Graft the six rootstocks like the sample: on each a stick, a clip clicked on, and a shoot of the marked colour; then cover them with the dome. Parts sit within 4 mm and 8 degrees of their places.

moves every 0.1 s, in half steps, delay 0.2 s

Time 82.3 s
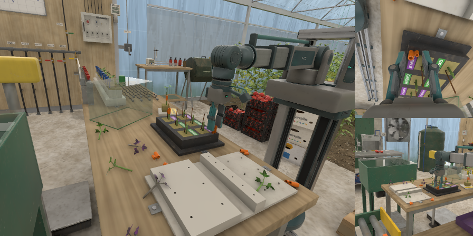C520 R538559399500600500427499431033e558501414

R502522500
R500518500
hold
hold
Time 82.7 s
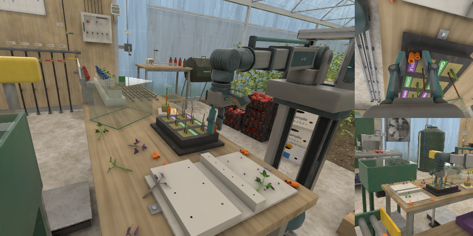C520 R538562399500600500425500434033e558503414

hold
R500500500500500500487
hold
hold
hold
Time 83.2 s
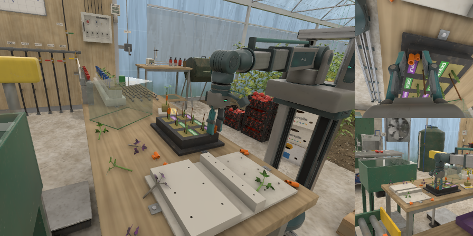C520 R538563399500600500425500434033e558504414

hold
R500500500500500500496
hold
hold
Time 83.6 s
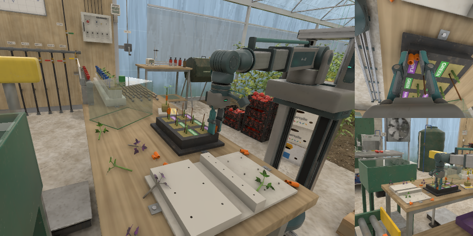C520 R538563399500600500425500434022e558504414

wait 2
R483472494500522500500
R465446490500546500500
R441424485500574500500
R427422489500594500500
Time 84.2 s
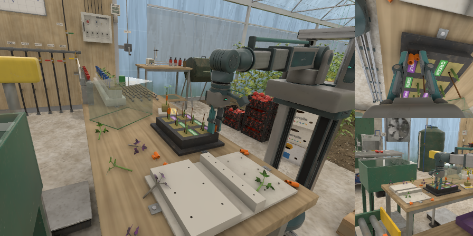C520 R537561398500600500422500438022e558504414

R415430501500608500500
R409442519500616500500
R408456541500622500500
R410470557498624500500
